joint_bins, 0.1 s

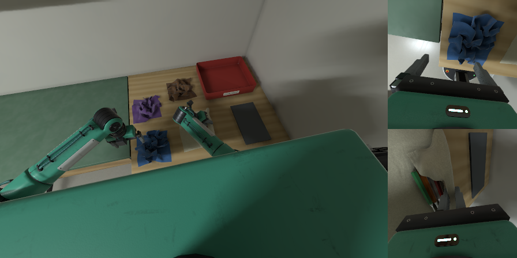R joints 17 -3 -30 70 -38 -108 24, 528 -197 56, 0 -75 -66, -1 -66 75, 14. L joints 27 43 -52 114 47 -95 54, 450 225 160, 0 1 -100, 0 -100 -1, 110. Torso joints 840. Base. Head -12 62. Camera 118 -12 832, 45 -10 -89, -21 -98 0

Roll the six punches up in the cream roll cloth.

126 129 132 133 133 131 126 20 128 128 128 128 128 128 128 255 128 128 128 128 128 128
